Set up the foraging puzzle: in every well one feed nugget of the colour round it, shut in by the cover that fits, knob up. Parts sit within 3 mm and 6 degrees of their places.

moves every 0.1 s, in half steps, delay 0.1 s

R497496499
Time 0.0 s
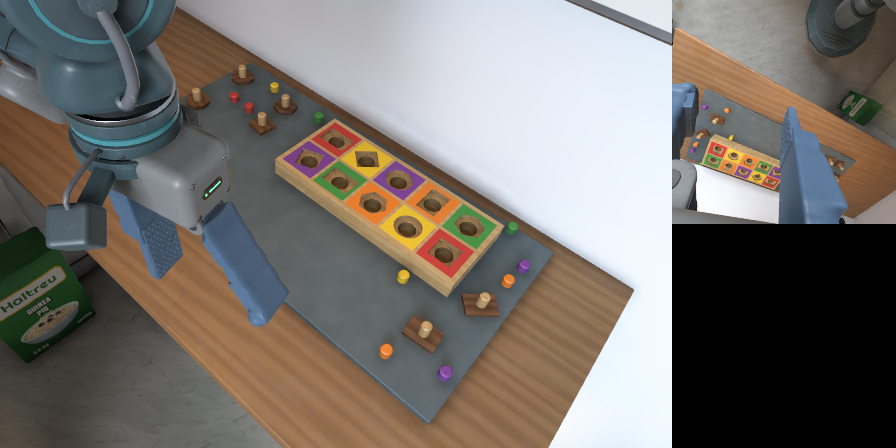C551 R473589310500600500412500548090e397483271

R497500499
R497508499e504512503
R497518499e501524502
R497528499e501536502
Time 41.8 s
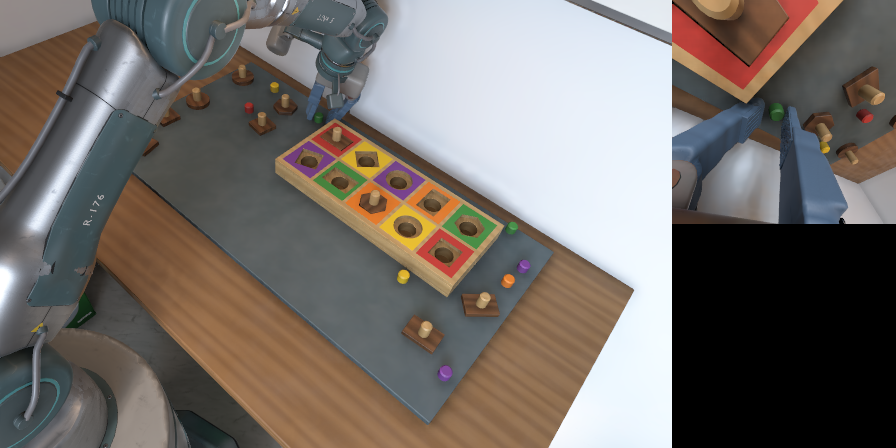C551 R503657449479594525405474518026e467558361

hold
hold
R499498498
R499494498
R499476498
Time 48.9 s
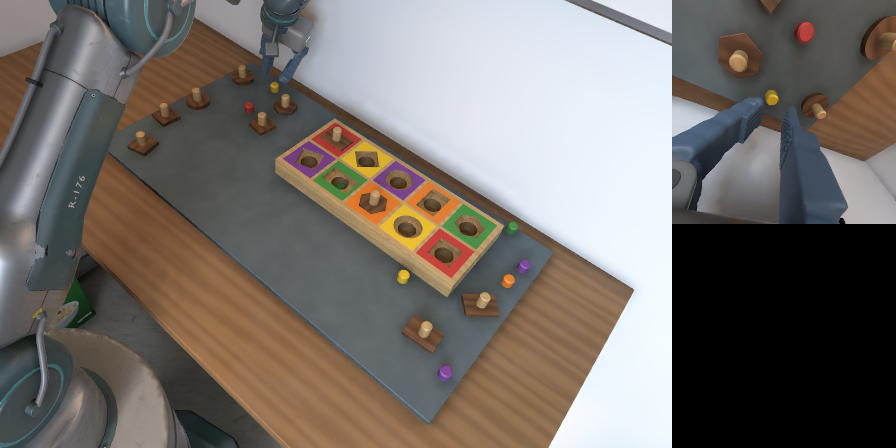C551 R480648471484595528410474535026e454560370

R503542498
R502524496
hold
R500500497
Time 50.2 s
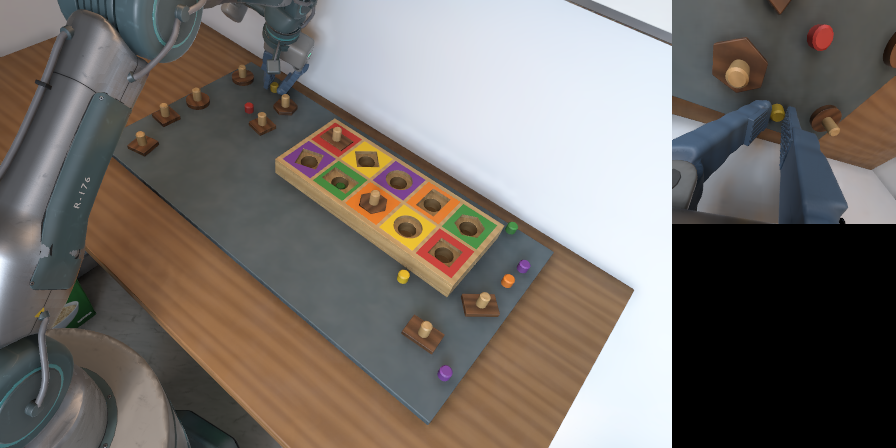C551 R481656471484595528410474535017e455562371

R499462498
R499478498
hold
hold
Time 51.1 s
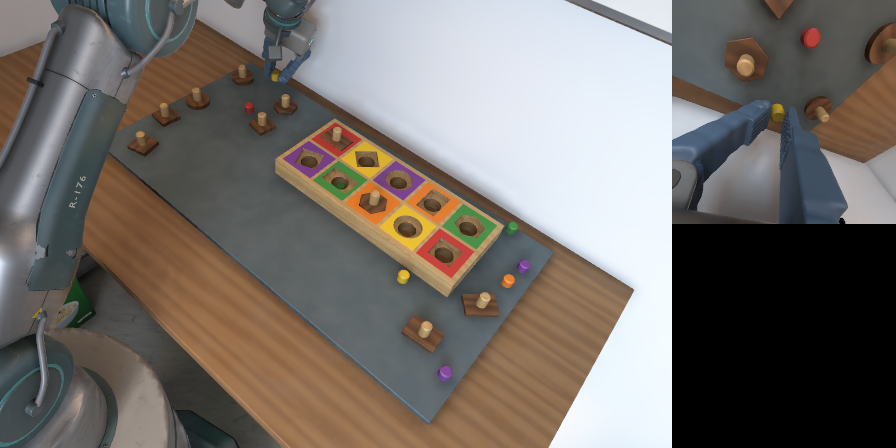C551 R483645468484595528409475533017e455557367

R555456427499494498500
R566474417499494498500
R566486414499494498500
R568494412497494499500
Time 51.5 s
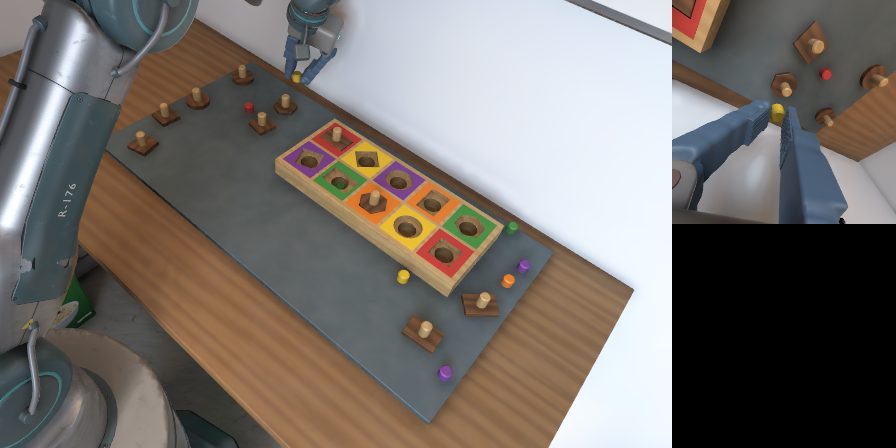C551 R496639452484595527407476528017e459550356

R567496414496494498500
R568498413498494497500
R566498413498494496500
R567498413498494496500
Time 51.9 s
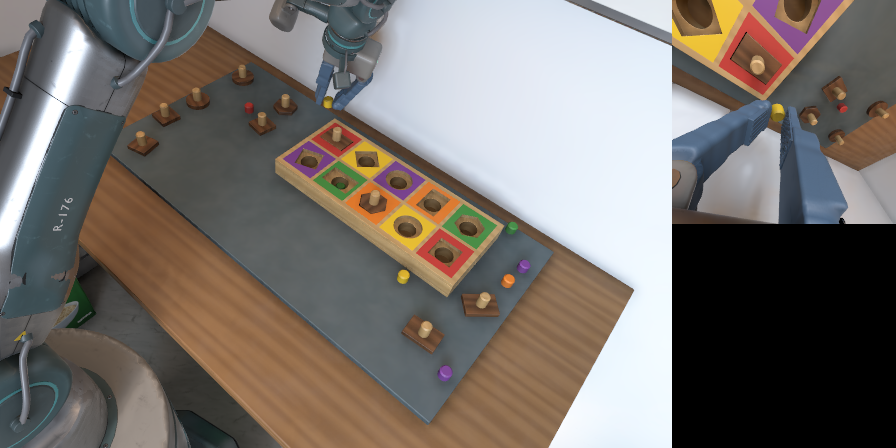C551 R511638433484595526406478524017e464546347

R567502415498494496500
R563518418498494496500
R553536429496494497500
R530544458
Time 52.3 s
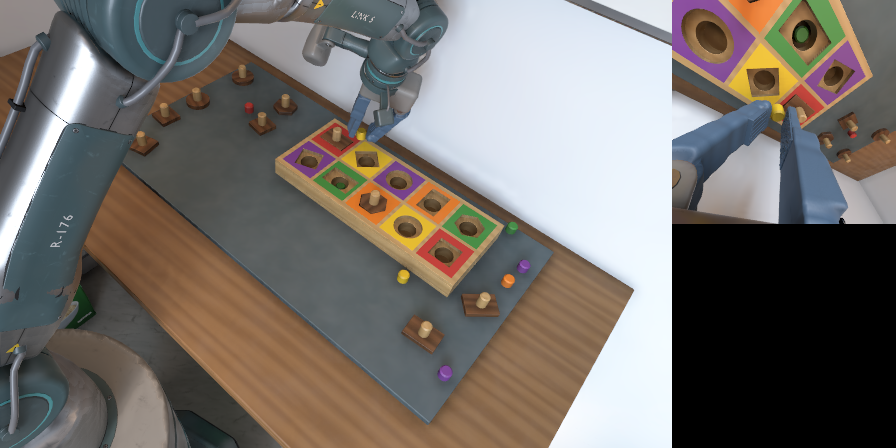C551 R525643416485596524404480520017e470545341

R508540483499496498500
R497522497
R497504499
hold
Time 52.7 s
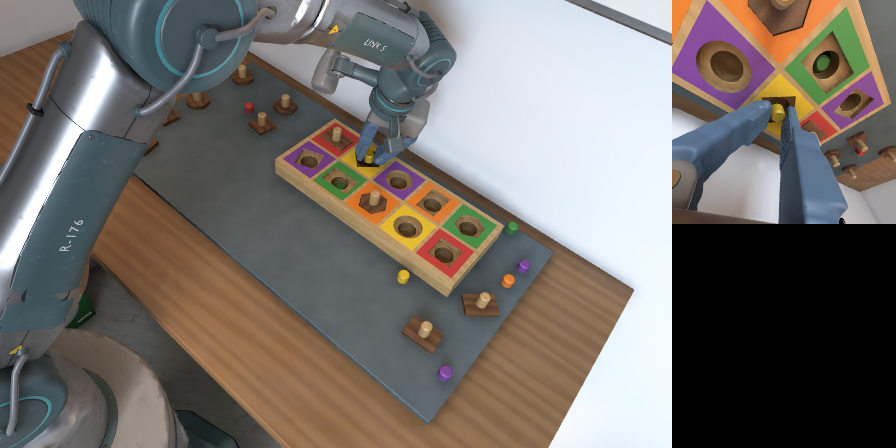C551 R526649414485596524404480518017e472546341

hold
hold
R496498501
R494498502
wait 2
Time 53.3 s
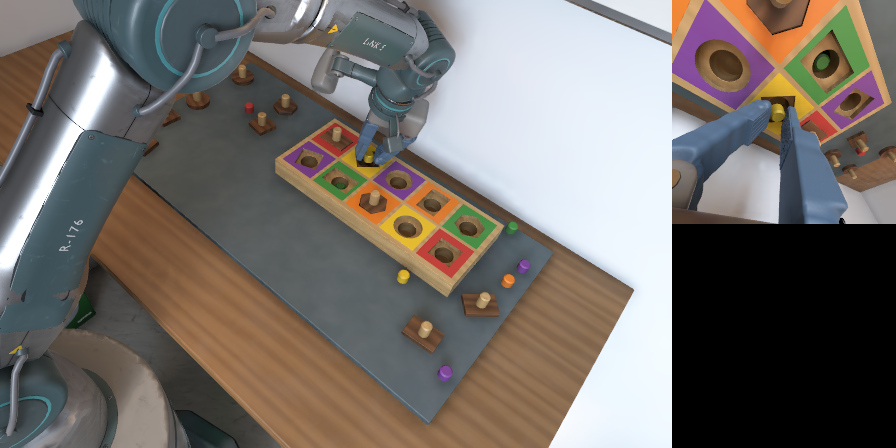C551 R526649414485596524404480518017e472546341

hold
R497498499500500500503
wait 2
R497496499
hold
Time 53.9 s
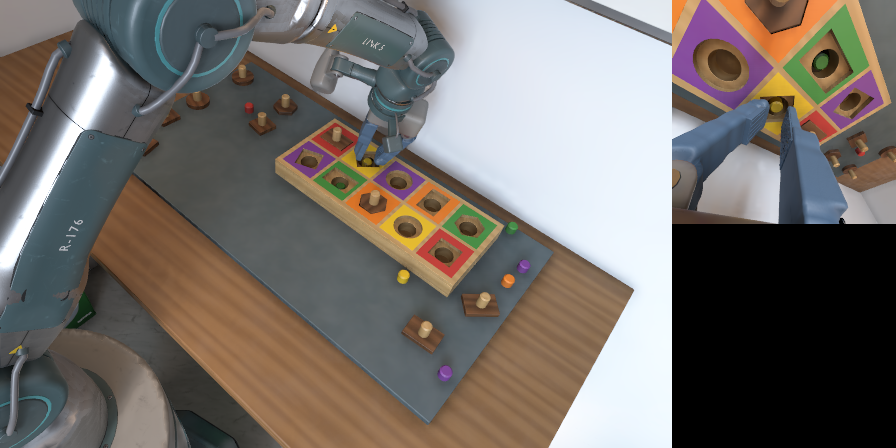C551 R526649414485596524404480518020e472546341

hold
hold
hold
hold
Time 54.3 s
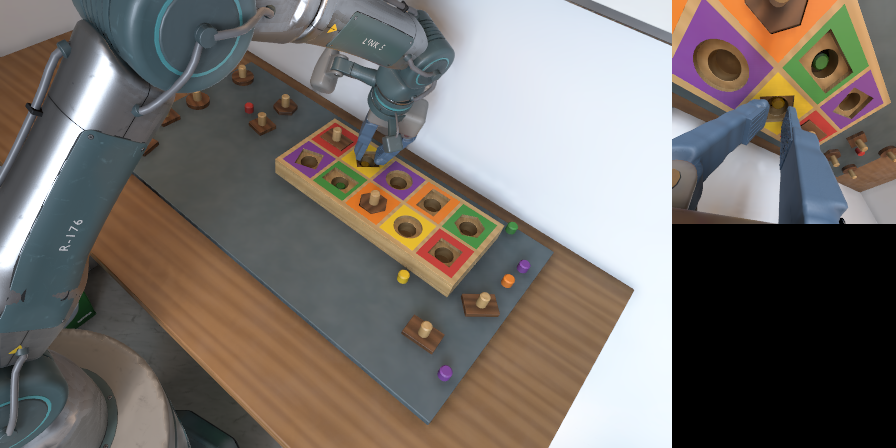C551 R526649414485596524404480518020e472546341

R479478496497500497500
R456462492494500496506
R427466490492500495500
R407484490490500495500
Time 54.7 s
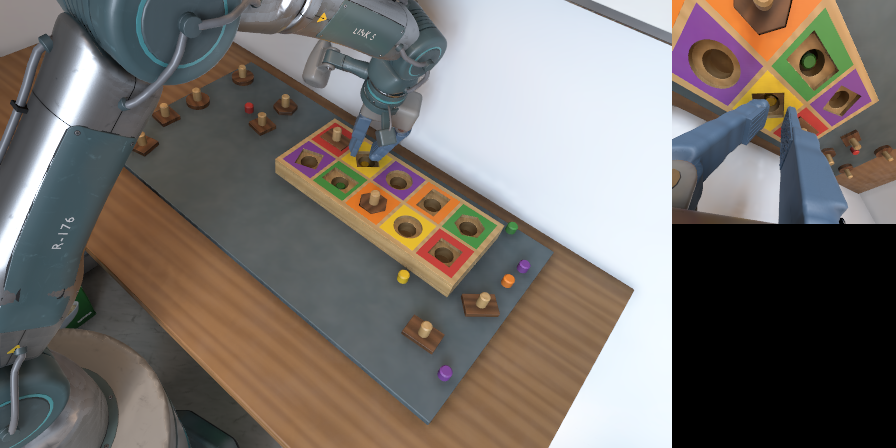C551 R520644413487597521403483519022e464541339

R396494499489498493500
R394496507491498492500
R400498521490500495500
R406498536491500497500
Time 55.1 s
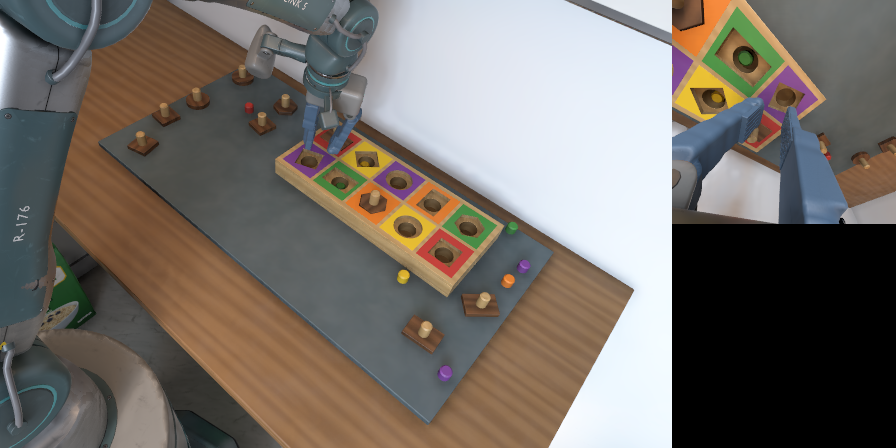C551 R500643413492599514403489519026e454536337

R416498555491498496500
R427498568490498494500
R442502581490498494500
R459508586493498496500
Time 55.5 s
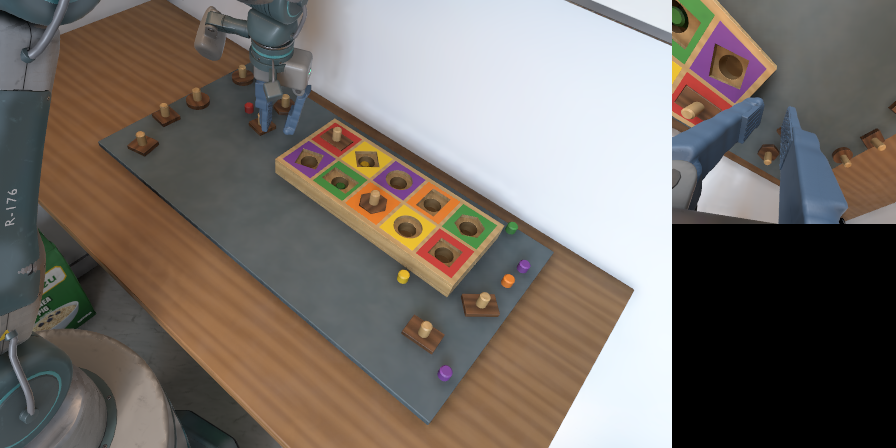C551 R481643426497600506402496519026e446539348

R474520569493500495500
R487528544493500497500
R496518519498500498500
R501504504
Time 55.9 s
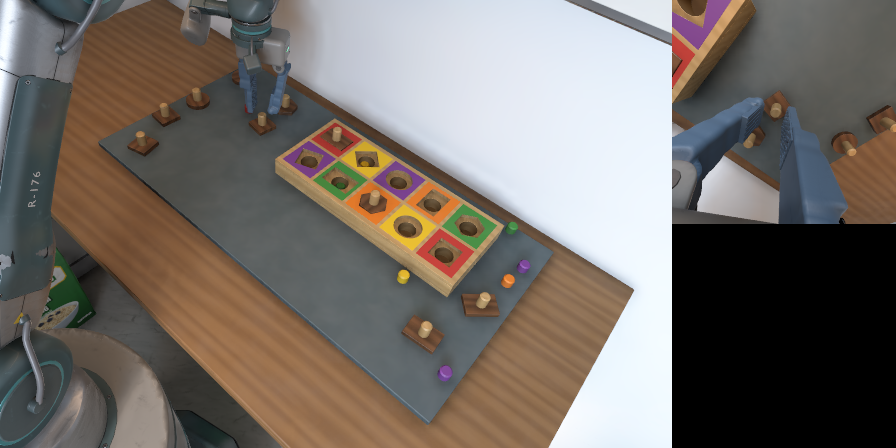C551 R476648440500600499402500519026e446546359

hold
hold
hold
R500498498
R502498498
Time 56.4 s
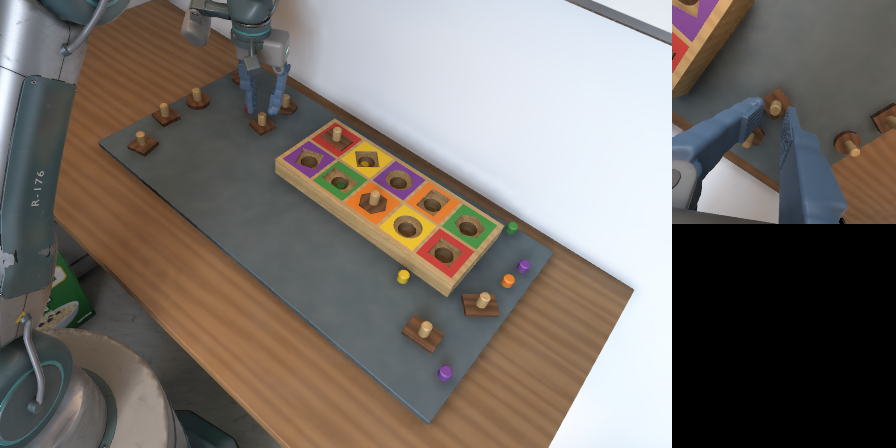C551 R476648440500600500402500519026e446546359

hold
R502498498
hold
hold
R501518496
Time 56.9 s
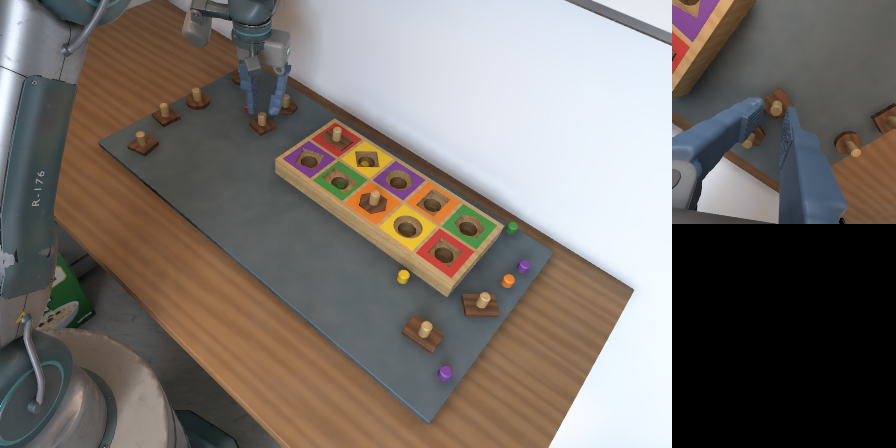C551 R476649440500600500402500519026e446546359

R503538495
R504536497
R504520497
hold
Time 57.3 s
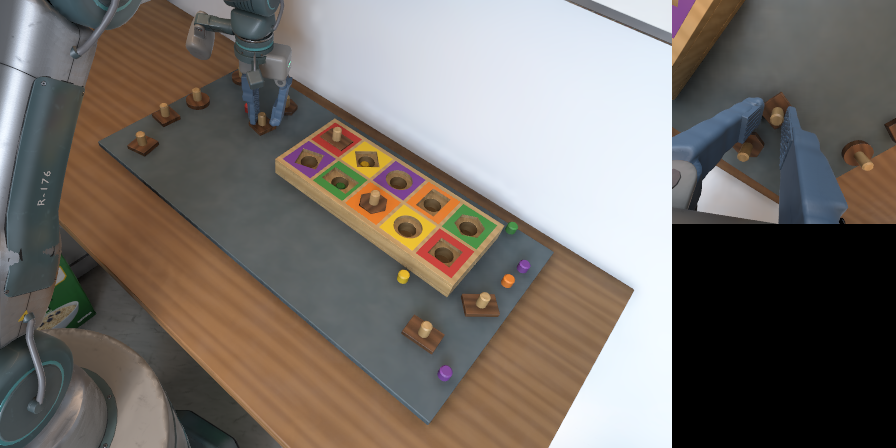C551 R477656440500600500402500519026e447548361

hold
hold
R500498498500500500486
hold
hold
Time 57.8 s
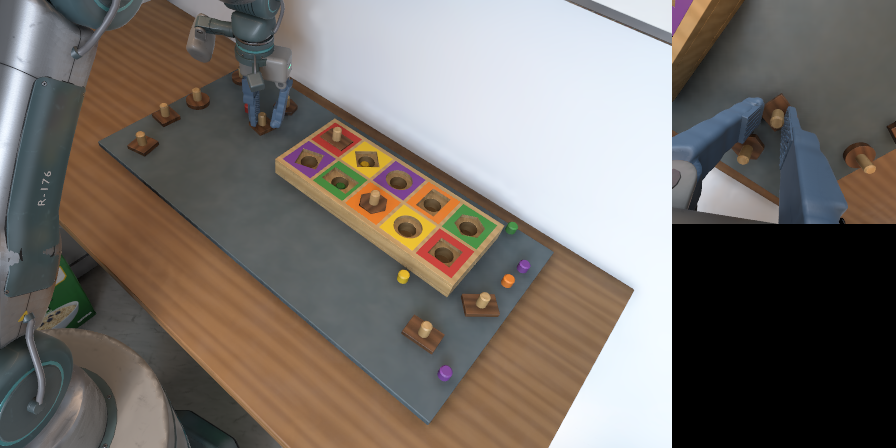C551 R477656440500600500402500519026e447548361

hold
R500486498
R500466498
R500462498
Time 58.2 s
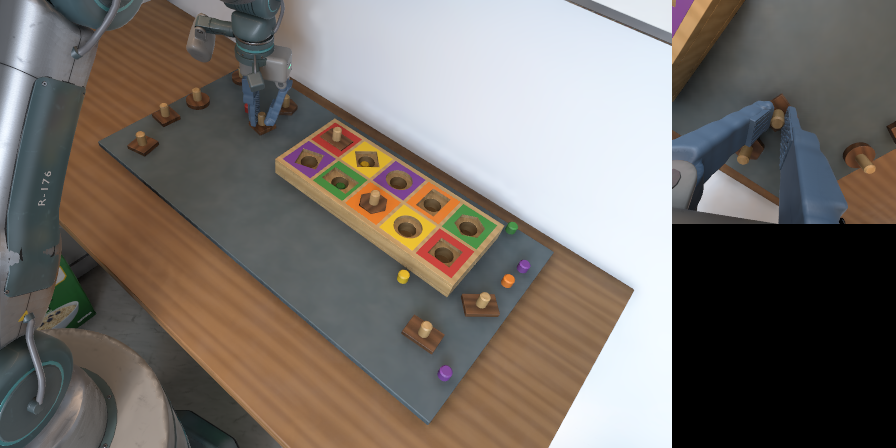C551 R477654440500600500402500519015e447547360

R500478498
hold
hold
hold
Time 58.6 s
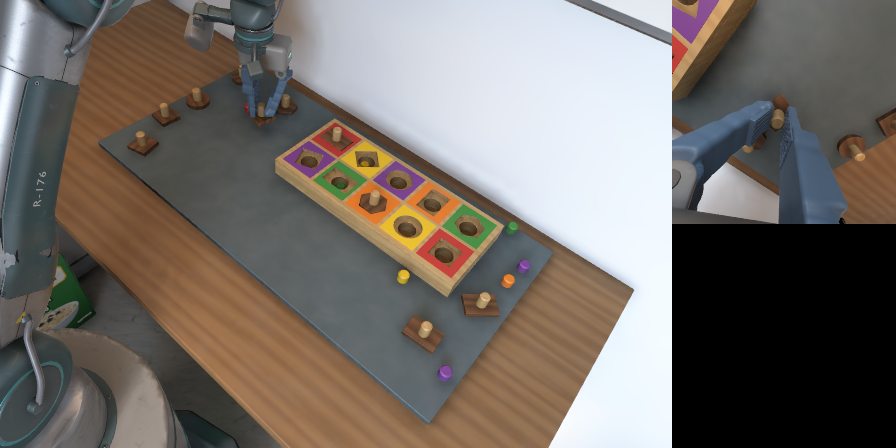C551 R477650440500600500402500519015e446546359

R512468498500510500500
R530440496500520500500
R557434491500524500500
R579448486500524500500
